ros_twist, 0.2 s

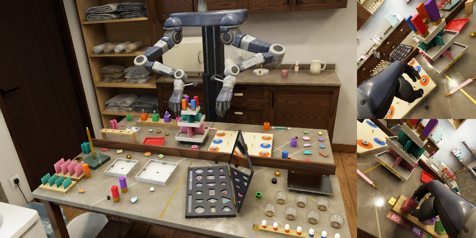R 451 15 84, 6 0 -100, 97 22 6, 21, tips 15 27 124, 24 63 125, 6 63 126, -10 40 66, -21 39 60. L 463 299 133, 3 1 -100, -100 0 -3, 26, tips 15 -26 124, 23 -67 126, 6 -68 126, -10 -40 66, -21 -39 59. Base. Camera 1787 873 752, -77 -50 -40, -51 86 -9

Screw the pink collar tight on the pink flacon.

right_twist: {linear: {x: -0.003, y: 0.002, z: 0.001}, angular: {x: 0.01, y: 0.00, z: -1.42}}
right_gripper: {position: 0.005}
right_thumb: {thumb_x: -0.001, thumb_y: 0.029, thumb_z: -0.004}
right_index: {index_x: -0.004, index_y: 0.007, index_z: 0.001}
right_middle: {middle_x: -0.004, middle_y: -0.016, middle_z: -0.004}
right_ring: {ring_x: 0.000, ring_y: 0.000, ring_z: 0.000}
right_little: {little_x: -0.002, little_y: 0.000, little_z: -0.006}
left_twist: {linear: {x: 0.000, y: -0.002, z: 0.001}, angular: {x: 0.00, y: 0.00, z: 0.00}}
left_gripper: {position: 0.026}
left_thumb: {thumb_x: 0.000, thumb_y: 0.000, thumb_z: 0.000}
left_index: {index_x: 0.000, index_y: 0.000, index_z: 0.000}
left_middle: {middle_x: 0.000, middle_y: 0.000, middle_z: 0.000}
left_ring: {ring_x: 0.000, ring_y: 0.000, ring_z: 0.000}
left_little: {little_x: 0.000, little_y: 0.000, little_z: 0.000}
cmd_vel: {linear: {x: 0.000, y: 0.000}, angular: {z: 0.00}}
